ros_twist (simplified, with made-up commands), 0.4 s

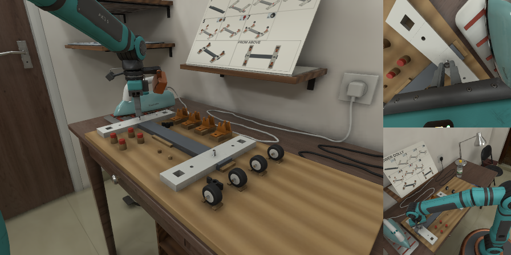R 401 487 827, 0 0 -100, 14 99 0, 14. Camera 315 -322 1084, 32 87 -38, 94 -35 -2

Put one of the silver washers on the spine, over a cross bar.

twist: {linear: {x: 0.000, y: 0.000, z: -0.009}, angular: {x: 0.00, y: 0.00, z: 0.00}}
gripper: {position: 0.000}
